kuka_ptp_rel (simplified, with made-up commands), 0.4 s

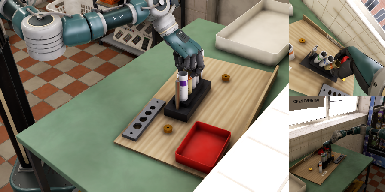R joints 82 56 -84 90 52 -75 69, 640 -322 143, -2 0 -100, 86 -51 -1, 28, tips 15 25 124, 24 68 125, 7 69 125, -10 40 66, -21 39 60. Torso joints 694. Base. Camera 530 -1220 748, -3 79 -61, 100 -1 -5

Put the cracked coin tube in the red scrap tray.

PTP_REL {A1 -0.25, A2 -0.04, A3 -0.01, A4 -0.18, A5 -0.14, A6 0.27, A7 0.02}
GRIP(7.7)
SET_thumb({thumb_x 1.0, thumb_y 8.7, thumb_z -3.3})
SET_index({index_x -0.8, index_y -1.5, index_z -1.2})
SET_middle({middle_x -0.5, middle_y -2.1, middle_z -1.8})
SET_ring({ring_x -0.2, ring_y 0.0, ring_z -3.4})
SET_little({little_x 0.1, little_y -0.2, little_z -3.2})
